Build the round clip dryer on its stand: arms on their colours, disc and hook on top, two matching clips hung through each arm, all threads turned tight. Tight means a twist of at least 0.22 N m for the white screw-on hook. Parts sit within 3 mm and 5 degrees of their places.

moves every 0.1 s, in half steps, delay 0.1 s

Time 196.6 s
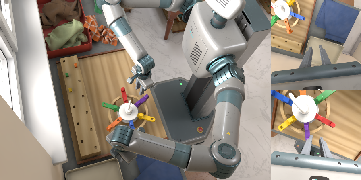C562 R522832424500600500456500590028e484732493 L502797323500600500567500426028e586724306

R385496558500566500500e484496599
R385498558500566500500
R387500559500568500500
R387502559500566503500
R387504559500566503500
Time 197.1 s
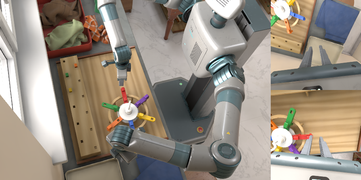C562 R497832437501600500506500600028e481733514 L502797323500600500567500426028e586724306

R387504559501566501500
R387506559500566500500
R385506558500566500500e501510552
R385508558500566503500
R387508559500566503500
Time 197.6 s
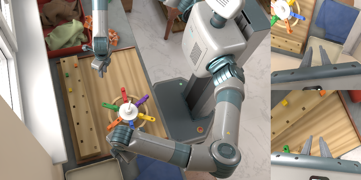C562 R471833449501600500554500584028e481735528 L502797323500600500567500426028e586724306

R388510558500566503500
R387514559500566500500
R391520558500564500500
R394524555500562500500
R409528547500552503500
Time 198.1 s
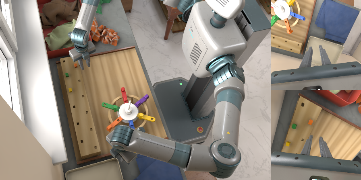C562 R446837461501600500588499548028e481740534 L502797323500600500567500426028e586724306

R428534538500542503500
R453540525500528503500
R477546514
R492536506
R500520503
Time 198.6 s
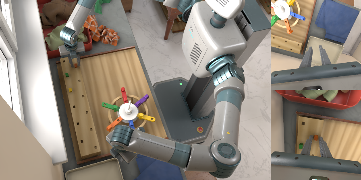C562 R436847467500600500596500529028e480747533 L502797323500600500567500426028e586724306

hold
hold
hold
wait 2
R501498501500500500472
hold
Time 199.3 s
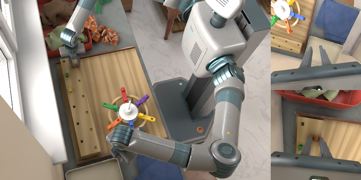C562 R436847466500600500596500529028e480747533 L502797323500600500567500426028e586724306

hold
hold
R501488501
R501466501
R501436501
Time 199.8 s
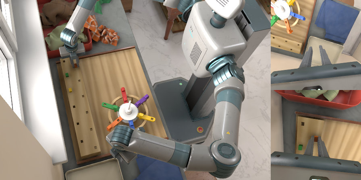C562 R436845466500600500596500529015e480746533 L502797323500600500567500426028e586724306

R501408501e507448501
R506402497500498500500
R515416484500488500500
R531442466500476500500
R547460442500458500500
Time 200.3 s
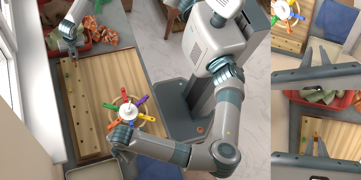C562 R438828464500600500594500535015e482736533 L502797323500600500567500426028e586724306

R560470422500446500500
R571476410500438500500
R575482406500434500500
R576486404499432499500
R576490404499432499500
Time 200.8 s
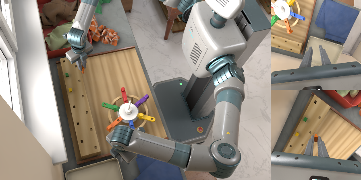C562 R452823444500600500568500573015e481733522 L502797323500600500567500426028e586724306

R575492406499434499500
R575494406500434500500
R575496406500434500500
R576496404500432500500e508504410
R575496406499432499500
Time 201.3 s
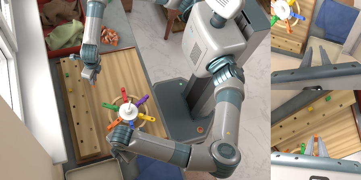C562 R469822423500600501523499597015e482733505 L502797323500600500567500426028e586724306

R575496406499434499500
R575498406497434500500
R575498406499434501500
R575498406499432501500
R575500406500434500500
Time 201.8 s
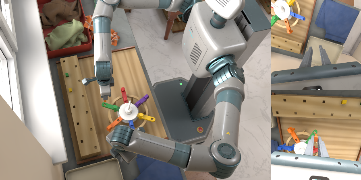C562 R485821402500600500472500596015e486735485 L502797323500600500567500426028e586724306

R575502406499434499500
R571506413499438499500
R556510429497450500500
R539510451497466500500
R521506476499482501500
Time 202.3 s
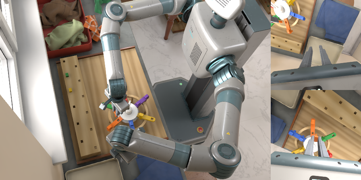C562 R498823383500600500435500576015e492740467 L502797323500600500567500426028e586724306

hold
hold
hold
hold
R501510501500498500500
R503520500
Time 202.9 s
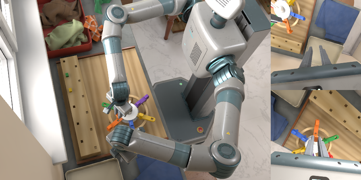C562 R499824382500600500432500574015e493740466 L502797323500600500567500426028e586724306

R504524501
R503520503
hold
hold
hold
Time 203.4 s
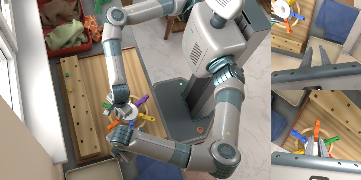C562 R500828382500600500432500573015e493743465 L502797323500600500567500426028e586724306

R501498501
hold
R501502501
R500522503
R500546503
R500560503
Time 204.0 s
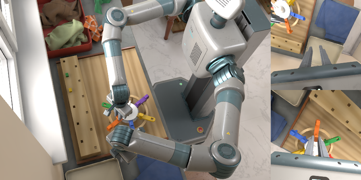C562 R500830382500600500432500573015e492745465 L502797323500600500567500426028e586724306

R501558501
R503540503
hold
hold
hold
